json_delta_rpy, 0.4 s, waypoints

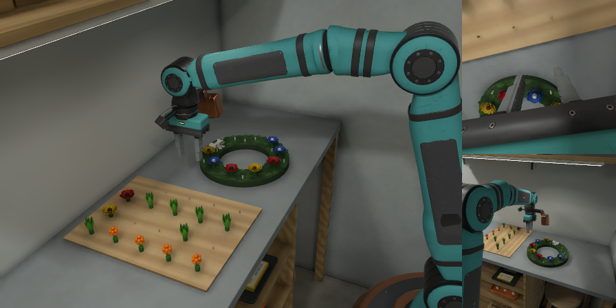R 751 183 102, 0 -1 -100, 98 19 0, 46. Camera 36 915 692, 53 -68 -51, -80 -60 -4

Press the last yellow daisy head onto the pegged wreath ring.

{"arm": {"position": {"x": 53.1, "y": 165.4, "z": -6.0}, "rotation": {"roll": 0.5, "pitch": 0.2, "yaw": 4.2}}}
